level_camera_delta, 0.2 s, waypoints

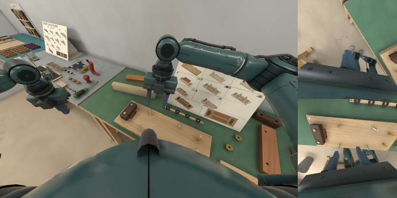R 30 320 259, -10 98 -17, 98 6 -20, 54. L -380 378 258, -1 100 0, 98 1 18, 0. Base. Head 0 49. Camera 509, 0 75 66, 100 0 0

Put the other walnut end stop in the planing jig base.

R556500496503488501500 L500500500 B500500500
